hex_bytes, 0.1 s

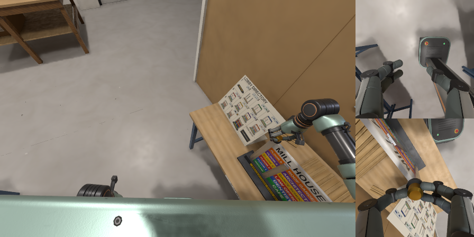R 477 613 290, 0 100 0, -99 0 13, 20, tips 0 -19 129, 12 18 130, -12 17 130. L -251 702 35, -3 100 0, 100 3 -6, 49, tips 0 34 146, 12 -32 146, -12 -32 146. Base. Camera 943, 0 83 55, 100 0 0

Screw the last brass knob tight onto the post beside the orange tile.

8008008008187F8AB1F508008008008008008008008008008008008008008008009B5800800800800800800800800800800800800
